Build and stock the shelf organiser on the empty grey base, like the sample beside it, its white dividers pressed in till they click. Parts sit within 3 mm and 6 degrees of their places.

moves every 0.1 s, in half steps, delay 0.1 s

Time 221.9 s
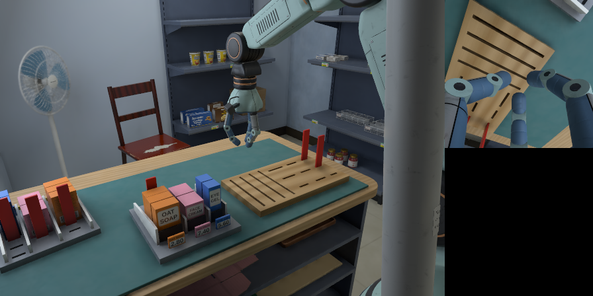C523 R516583460500600499448501585022t500481646i516510647m483510647e561486395

R594498550
R596498551502500498500
R596498551
R598498551
R598498551
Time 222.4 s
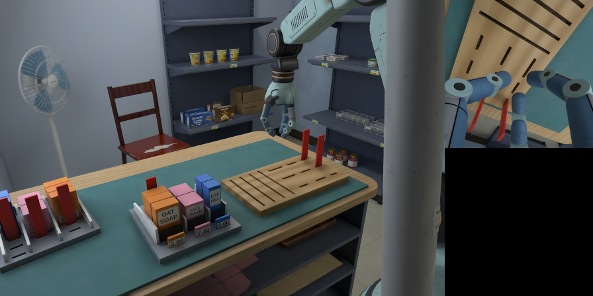C523 R545582475500600499448500585022t500481646i516510647m483510647e569486399

R596498551
R594502550
R588508548
R579514540
R564522532
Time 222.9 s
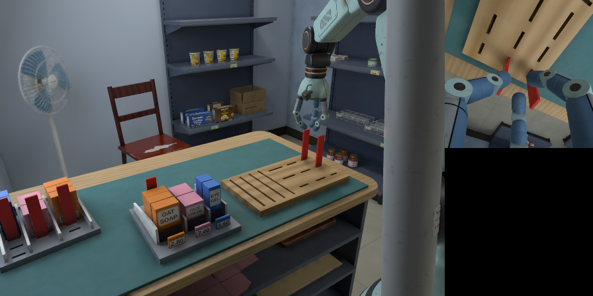C523 R568583487500600499448501585022t500481646i516510647m483510647e574489406

R537524520
R515522508502500500500
R504512503
hold
hold
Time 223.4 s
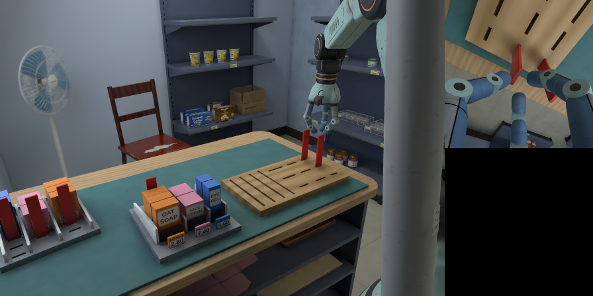C523 R575588491499600500448500585022t500481646i516510647m483510647e577491411

R500506500
R500514500
R500524500
R498528500
R500524500
R500516500500500498500
